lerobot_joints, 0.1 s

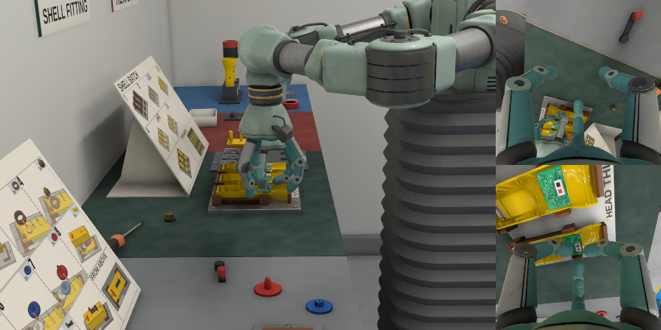R joints 78 -1 -90 80 -139 109 91, 482 82 50, 3 -3 -100, -71 71 -4, 20, tips 0 -18 132, 15 9 132, -15 9 132. L joints 85 53 -86 106 -129 110 69, 480 287 127, 0 0 -100, 62 78 0, 70, tips 0 44 147, 38 -21 147, -37 -21 147. Torso joints 358. Base. Camera 457 1388 519, 5 -95 -31, -100 -4 -3
{"right_j1.pos": 77.8, "right_j2.pos": -0.9, "right_j3.pos": -90.2, "right_j4.pos": 79.5, "right_j5.pos": -138.9, "right_j6.pos": 108.6, "right_j7.pos": 90.8, "right_grip.pos": 14, "right_thumb_x.pos": 0.0, "right_thumb_y.pos": -17.8, "right_thumb_z.pos": 132.4, "right_index_x.pos": 15.3, "right_index_y.pos": 9.1, "right_index_z.pos": 132.3, "right_middle_x.pos": -15.4, "right_middle_y.pos": 9.0, "right_middle_z.pos": 132.3, "left_j1.pos": 85.3, "left_j2.pos": 52.9, "left_j3.pos": -86.3, "left_j4.pos": 106.3, "left_j5.pos": -128.9, "left_j6.pos": 110.3, "left_j7.pos": 69.0, "left_grip.pos": 50, "left_thumb_x.pos": 0.0, "left_thumb_y.pos": 43.5, "left_thumb_z.pos": 147.0, "left_index_x.pos": 37.7, "left_index_y.pos": -21.4, "left_index_z.pos": 146.9, "left_middle_x.pos": -37.1, "left_middle_y.pos": -21.2, "left_middle_z.pos": 146.7, "t1.pos": 358.2, "forward.pos": 0.0, "left.pos": 0.0, "turn_left.pos": 0.0}

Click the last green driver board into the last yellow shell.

{"right_j1.pos": 77.4, "right_j2.pos": -0.7, "right_j3.pos": -89.6, "right_j4.pos": 79.2, "right_j5.pos": -139.0, "right_j6.pos": 109.0, "right_j7.pos": 92.9, "right_grip.pos": 14, "right_thumb_x.pos": 0.0, "right_thumb_y.pos": -17.7, "right_thumb_z.pos": 132.4, "right_index_x.pos": 15.4, "right_index_y.pos": 9.3, "right_index_z.pos": 132.2, "right_middle_x.pos": -15.5, "right_middle_y.pos": 9.2, "right_middle_z.pos": 132.3, "left_j1.pos": 85.3, "left_j2.pos": 52.9, "left_j3.pos": -86.3, "left_j4.pos": 106.3, "left_j5.pos": -128.9, "left_j6.pos": 110.3, "left_j7.pos": 69.0, "left_grip.pos": 50, "left_thumb_x.pos": 0.0, "left_thumb_y.pos": 44.0, "left_thumb_z.pos": 147.0, "left_index_x.pos": 37.4, "left_index_y.pos": -21.4, "left_index_z.pos": 146.9, "left_middle_x.pos": -38.0, "left_middle_y.pos": -21.1, "left_middle_z.pos": 147.3, "t1.pos": 358.2, "forward.pos": 0.0, "left.pos": 0.0, "turn_left.pos": 0.0}
